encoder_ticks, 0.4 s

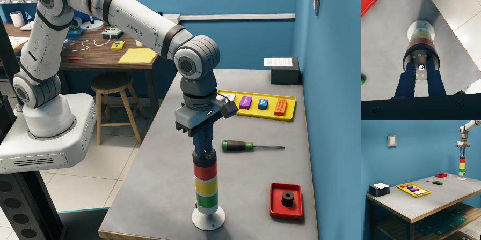R joints 37 34 77 0 68 -168, 554 -369 240, 0 0 -100, -76 -66 0, 15. Torso joints 485. Camera 527 -986 748, -3 82 -57, 100 -3 -9
2466,2440,2925,2047,2824,141,15,485

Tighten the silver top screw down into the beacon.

2465,2441,2925,2047,2825,142,0,486
